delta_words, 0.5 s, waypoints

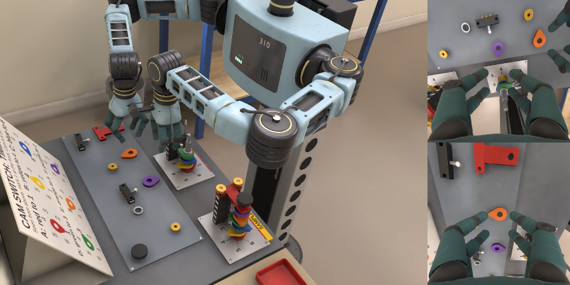R -177 799 941, 0 100 0, 81 0 59, 35, tips 19 -26 131, 19 25 131, -19 25 131, -19 -25 131. L -61 736 843, 0 100 1, -37 -1 93, 33, tips 18 25 131, 19 -25 131, -19 -24 131, -19 25 131. Camera 887, 6 65 75, 100 -9 0

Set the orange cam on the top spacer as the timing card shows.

R right 8 down 34 near 6 tipaway 0 close 1i500499500m500500500r500500500 L left 37 down 98 near 126 cw 29 tipleft 1 open 1t500500500i500500500m500499500r500500500
